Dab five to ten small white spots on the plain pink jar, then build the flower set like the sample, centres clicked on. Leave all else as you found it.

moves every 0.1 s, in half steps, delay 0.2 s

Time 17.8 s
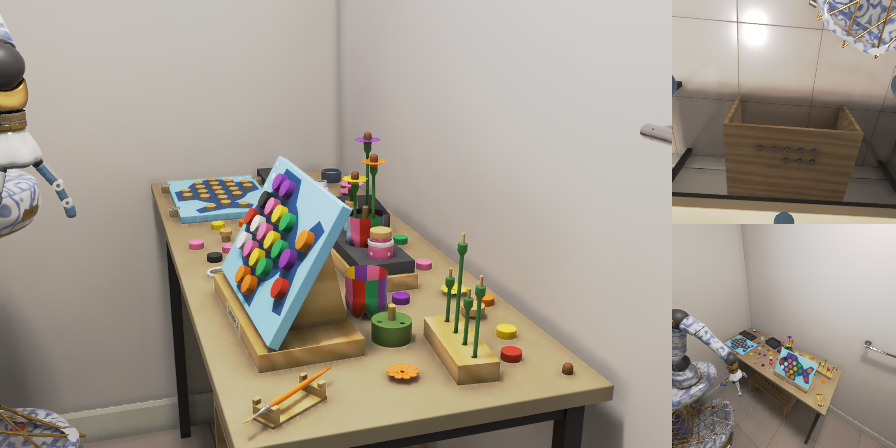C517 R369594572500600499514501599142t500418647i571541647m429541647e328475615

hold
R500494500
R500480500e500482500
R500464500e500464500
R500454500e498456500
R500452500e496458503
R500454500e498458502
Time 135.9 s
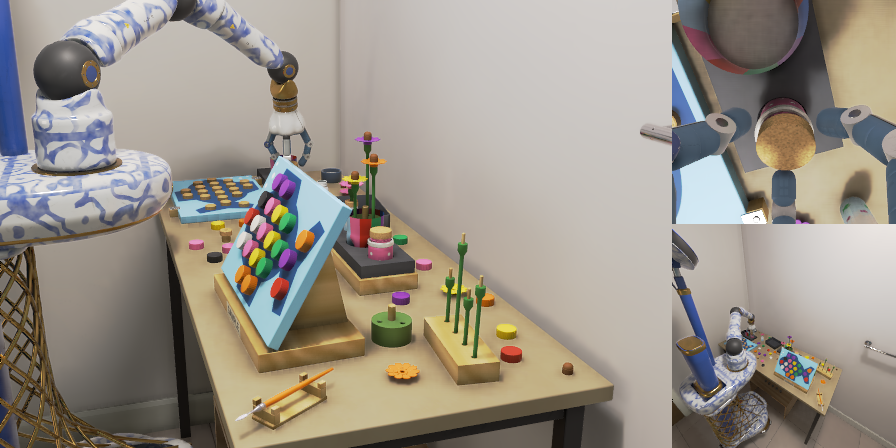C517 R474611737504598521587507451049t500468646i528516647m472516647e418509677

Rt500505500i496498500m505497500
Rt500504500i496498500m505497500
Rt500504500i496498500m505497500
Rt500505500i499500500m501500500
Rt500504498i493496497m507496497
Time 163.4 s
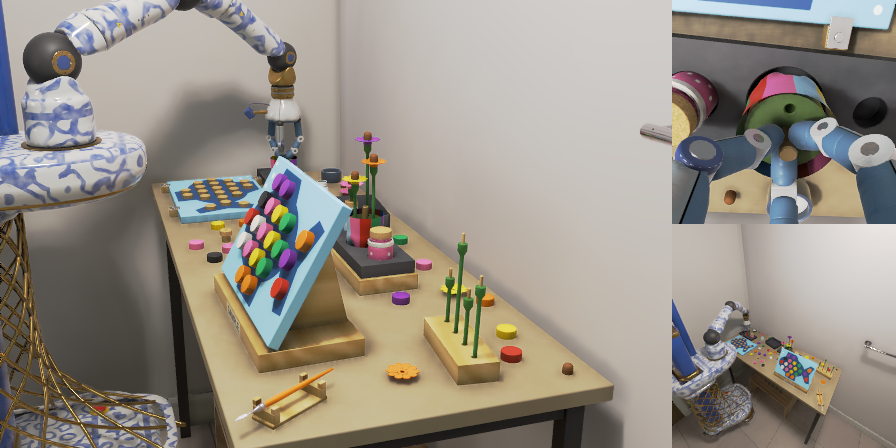C517 R469609757500600502514498599006t500491646i511506646m490506646e417505708

Rt501512494i481491488m518490488
Rt500505497i491496495m509495495
Rt500499500i500500501m500501500
Rt500499500i501500500m499501500
Rt500498500i501501500m499501500
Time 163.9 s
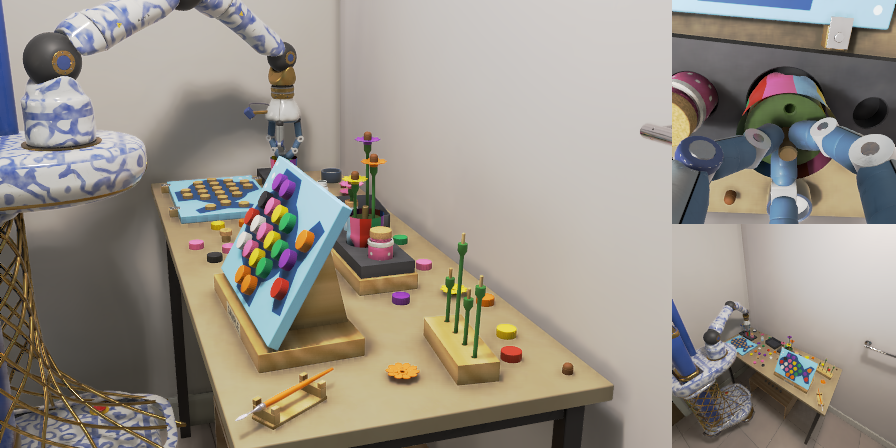C517 R468609757500600502514498599007t500491646i511506646m490506646e417505708

Ri502501499m499501499
Rt500496500i503502500m497502500
Rt500497500i503502500m497502500
Rt500496500i502501500m498501500
Rt500497500i499500500
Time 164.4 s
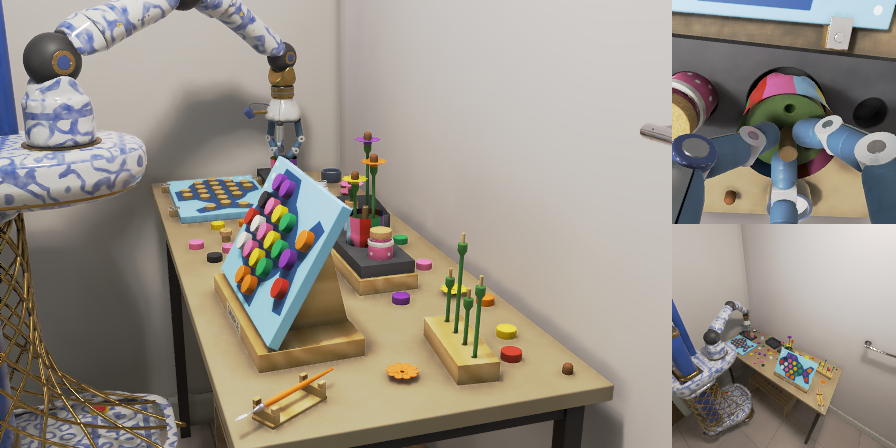C517 R468609757500600502514498599014t500487646i514508646m487508646e417505708

Ri499500500
hold
Rm500500501
hold
hold
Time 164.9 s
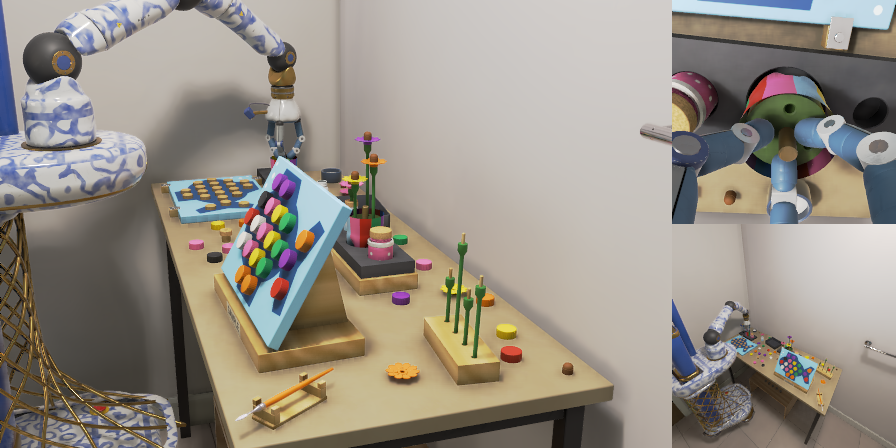C517 R468609757500600502514498599018t500483646i515509646m486508646e417505708

R500478500
R501458496t500497500i503501500m497501500
R513448476t500491500i507504500m492504500
R526454452498500502500t500486500i512507500m488507500
R537474430t500488500m489506500
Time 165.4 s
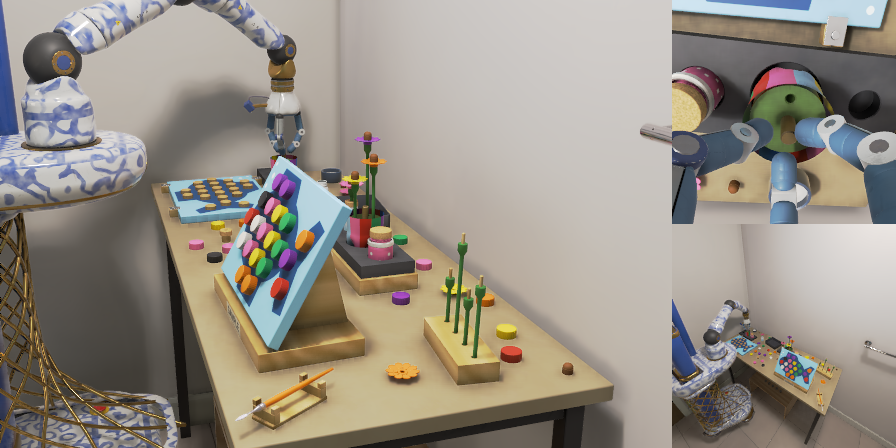C517 R469603756500600502514498599020t500482646i516509646m485509647e416502707

R543496419
R547510413
R549516413m499501500
R548518411
R547516415e524508468
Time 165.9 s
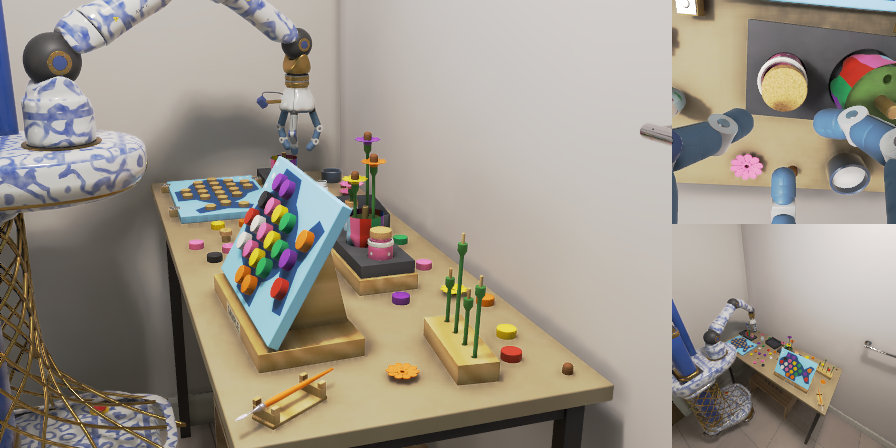C517 R481601733499600501514499599047t500469646i527515646m473515647e422497695

R545516415498502498500e524510468
R543516419e523512464
R535512435
R524508454
R511504476
